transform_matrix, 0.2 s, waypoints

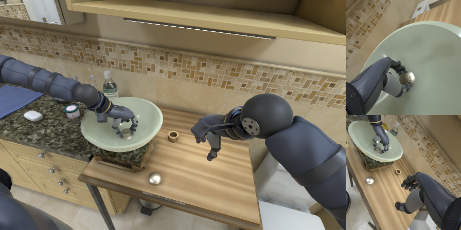R 428 -177 1133, 1 0 -100, 73 68 1, 47, tips 15 15 124, 21 78 125, 4 78 125, -13 79 122, -27 80 110. L 471 150 994, 0 1 -100, -86 52 1, 29, tips 16 -24 124, 24 -69 125, 5 -69 125, -10 -41 58, -22 -41 53. Camera 107 -207 1481, 72 31 -62, 44 -89 7
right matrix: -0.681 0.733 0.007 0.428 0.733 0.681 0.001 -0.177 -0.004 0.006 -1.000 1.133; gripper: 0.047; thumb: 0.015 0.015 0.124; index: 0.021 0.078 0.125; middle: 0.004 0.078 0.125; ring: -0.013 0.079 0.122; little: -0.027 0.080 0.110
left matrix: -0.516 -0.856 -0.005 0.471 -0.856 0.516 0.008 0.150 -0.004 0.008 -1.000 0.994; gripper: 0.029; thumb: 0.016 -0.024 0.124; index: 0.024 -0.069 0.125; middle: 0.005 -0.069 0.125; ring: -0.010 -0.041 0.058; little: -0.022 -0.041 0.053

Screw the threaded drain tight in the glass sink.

right middle: 0.004 0.077 0.125; little: -0.027 0.081 0.110
left matrix: -0.756 -0.655 -0.002 0.471 -0.655 0.756 0.009 0.150 -0.004 0.008 -1.000 0.994; gripper: 0.015; thumb: 0.015 -0.037 0.121; index: 0.023 -0.063 0.124; middle: 0.006 -0.062 0.123; ring: -0.010 -0.042 0.056; little: -0.022 -0.041 0.052
